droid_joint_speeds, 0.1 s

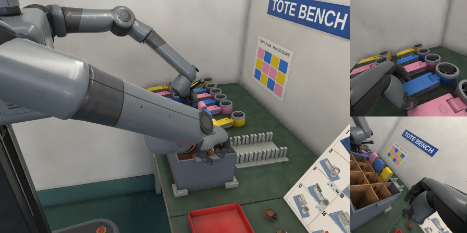R joints 17 116 -44 119 -118 -2 -140, 489 -330 964, 33 11 -94, 89 29 35, 18, tips 17 29 123, 25 64 124, 6 64 124, -13 41 66. L joints 86 30 -125 57 -114 57 -19, 700 236 804, 50 -4 -86, -12 -99 -2, 45, tips 17 -16 124, 26 -77 125, 6 -77 124, -13 -40 66. Torso joints 673. Base. Camera 205 -813 1403, 29 81 -50, 94 -34 -1

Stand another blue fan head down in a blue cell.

[-0.03, -0.02, 0.04, -0.01, -0.03, 0.02, 0.03, 0.81, 0.000, 0.000, 0.000, 0.000, 0.000, 0.000, 0.000, 0.000, 0.000, 0.000, 0.000, 0.000, -0.03, -0.03, 0.01, -0.05, 0.01, -0.01, -0.02, 0.54, 0.000, 0.000, 0.000, 0.000, 0.000, 0.000, 0.000, 0.000, 0.000, 0.000, 0.000, 0.000, 0.000, 0.000, 0.000, 0.00]
